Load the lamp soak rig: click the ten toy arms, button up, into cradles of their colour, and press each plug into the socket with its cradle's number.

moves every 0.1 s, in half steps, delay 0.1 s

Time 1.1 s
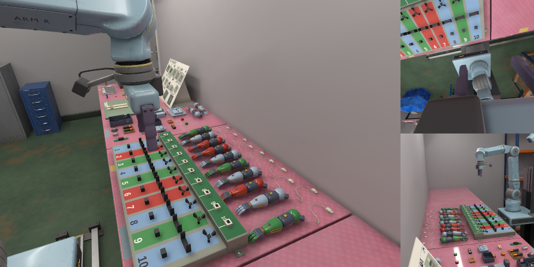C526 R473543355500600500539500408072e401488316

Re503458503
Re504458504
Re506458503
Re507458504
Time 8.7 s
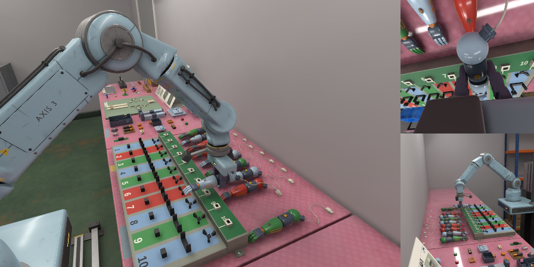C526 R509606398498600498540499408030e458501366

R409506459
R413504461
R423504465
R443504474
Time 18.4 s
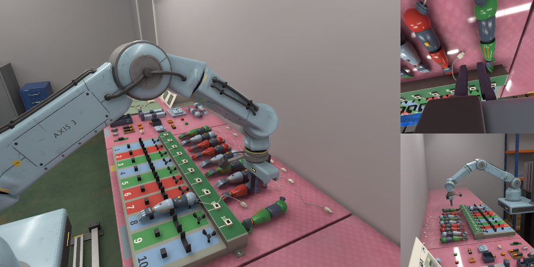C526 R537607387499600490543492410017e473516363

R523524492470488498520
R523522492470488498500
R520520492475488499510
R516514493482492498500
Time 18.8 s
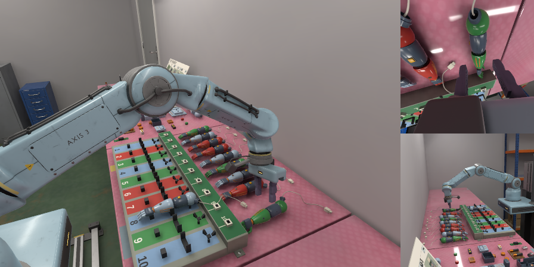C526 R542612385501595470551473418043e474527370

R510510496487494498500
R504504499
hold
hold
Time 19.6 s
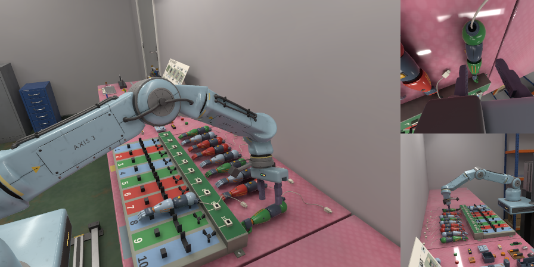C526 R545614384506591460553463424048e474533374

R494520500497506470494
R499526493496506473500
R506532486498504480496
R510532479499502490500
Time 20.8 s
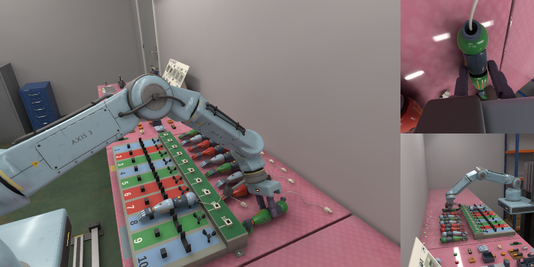C526 R546623380524587456540450423034e470533379

hold
hold
R499502501
hold
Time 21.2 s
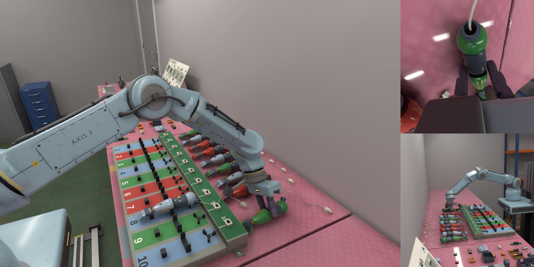C526 R546623380524587456540450423033e470533379

hold
hold
R501494501506500503500
R503488503513500507500
R506484503521502510500
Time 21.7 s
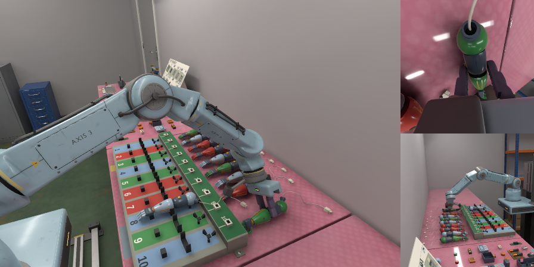C526 R546623381524587458540451422033e470533379

R506484506528502515500
R506486506531502518500
R506488506532502519500
R507490507533502518500
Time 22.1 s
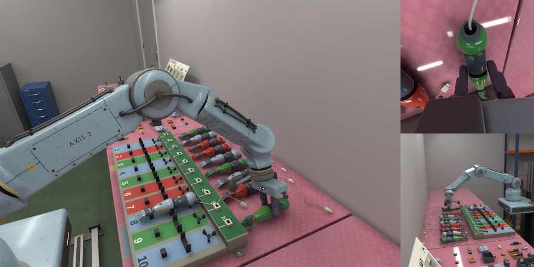C526 R547620382514596475543471414033e475527369

R508492506533500518500
R507492504533502518500
R508492503533502518500
R507494504533502518500
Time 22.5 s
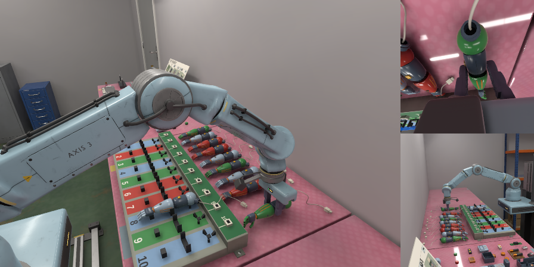C526 R548618383501600500544499410033e483526355

R508496506531502518500
R507496504531502518500
R508496503533504518500
R506496500533504518500
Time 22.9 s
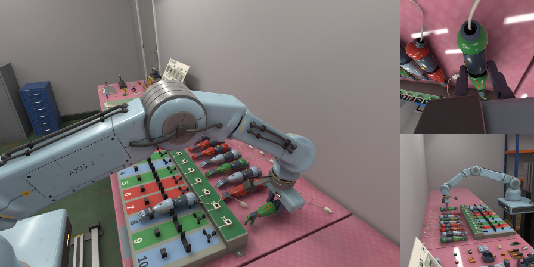C526 R550617384488596524541527413033e489531344

R503498500533504518500
R501500501531502518500
R503502500528502515500
R500506500522502512500
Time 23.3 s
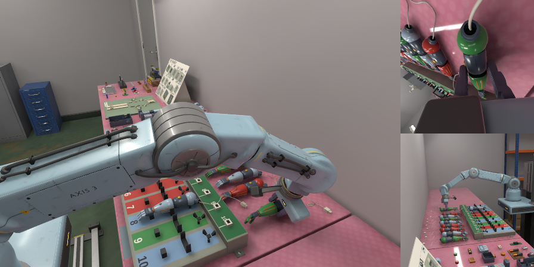C526 R551617384477585547533553422033e494538333

R499508499515502507500
R500506500507502504500
hold
hold
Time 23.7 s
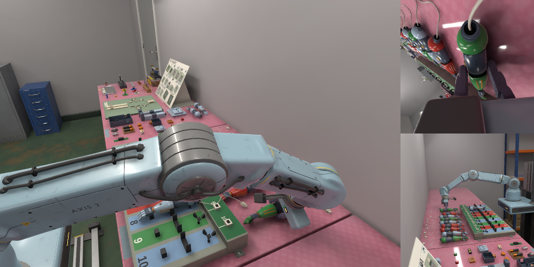C526 R551618384473577558529564428033e496543329

hold
hold
hold
hold
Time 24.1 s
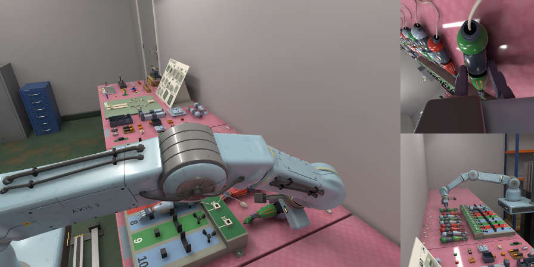C526 R551618384472577557528564428033e496543329

hold
hold
hold
R500502500501500499510
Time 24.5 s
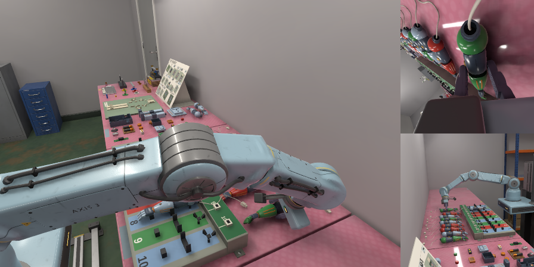C526 R551618384473577557528564428033e496543329

R500502500501500499504
hold
hold
R503502497
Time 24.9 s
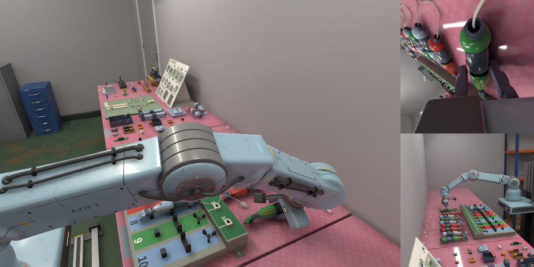C526 R551618384473577558529564429036e496543329

R504498493
R506496489500500500505
R506494486
R507492485499500499507
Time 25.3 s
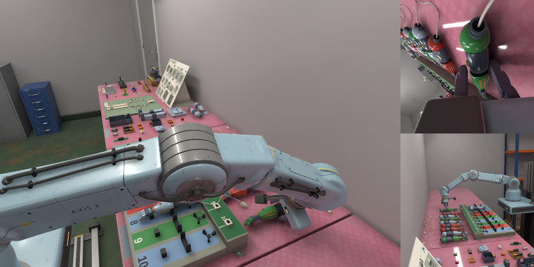C526 R551617383473577558529564429038e496543328

R509492483496500498500
R507492485492500497500
R503494494485498493500
R500496503478498488500
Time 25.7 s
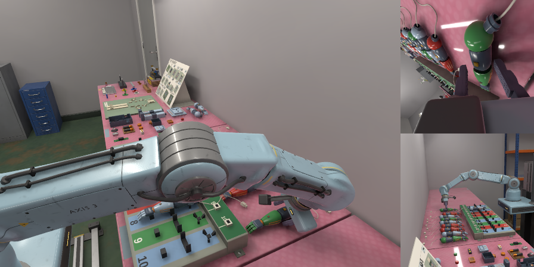C526 R553616379474579555529561426045e496542327

R500500506472498485500
R500500506469498485500
R500498506468500484500
R501498504468500484503
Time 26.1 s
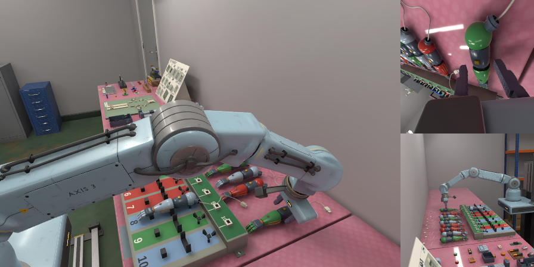C526 R553615380481591538536542417045e493535335

R501498504469498485500
R501496504469498485500
R501496504472498485500
R500496503476500487500
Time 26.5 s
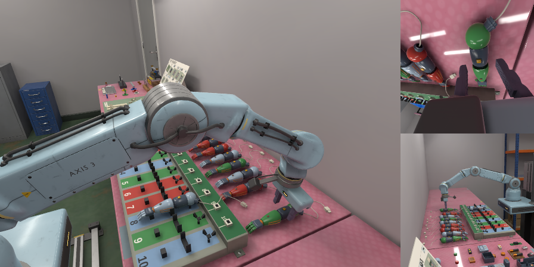C526 R553614381492599515540517410048e488530346

R500498503482500490500
R500498503487498493500
hold
hold
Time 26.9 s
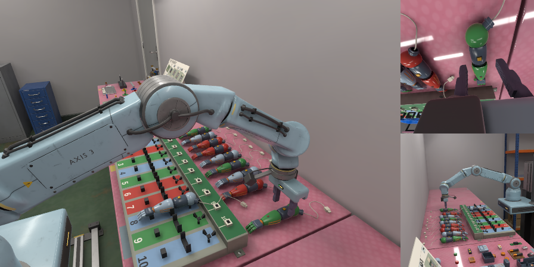C526 R553614382500600500541500409048e484529354

hold
hold
R499512499500502500497
R500524497500504500495
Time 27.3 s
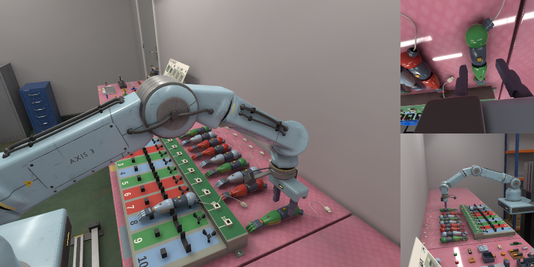C526 R553614382500600500541500409048e484529354

R502536496
R503540494500502500500
R503534494500502500500
R503524494
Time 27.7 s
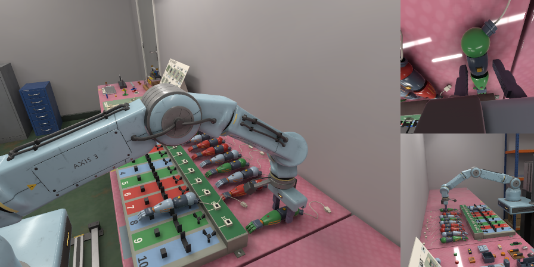C526 R554622381500600500539500408043e486533354

R502512496
hold
hold
R500500500500500500460
R500500500500500500460
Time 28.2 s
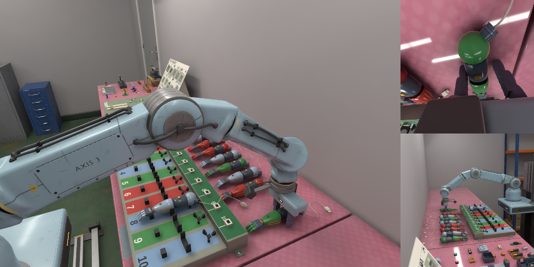C526 R554624380500600500539500408043e487535354

R500500500500500500460
R499500501500500500466
hold
R500500500
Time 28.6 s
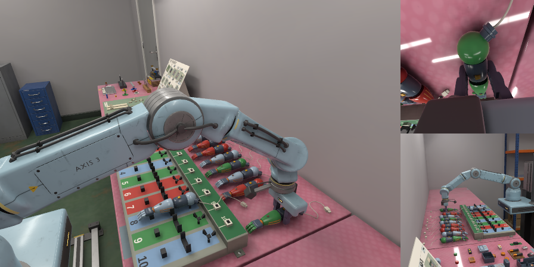C526 R554624380500600500539500408031e487535354

hold
hold
hold
R500480500
R500456500
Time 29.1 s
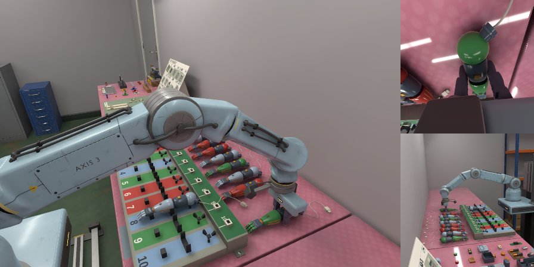C526 R554624380500600500539500408030e487535354

R497428503
R490414510
R464430529499500501500
R434460549496500504500
